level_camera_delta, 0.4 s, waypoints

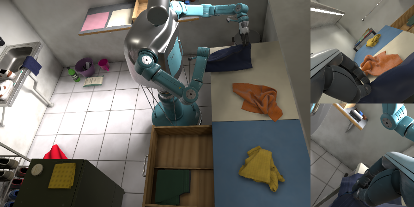R 52 1205 1177, 2 99 10, 21 -10 97, 0, tips 12 40 124, 22 47 125, 3 50 125. L 309 1151 1201, 2 92 -38, -3 38 92, 0, tips 15 -43 122, 20 -56 124, 4 -55 123. Base. Camera 2121, -19 79 58, 97 24 0

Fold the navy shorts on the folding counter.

R500509524489497502500t508539477i495474484m503485491 L499516538494499500500t502484493i501512496m500502499 B500500500
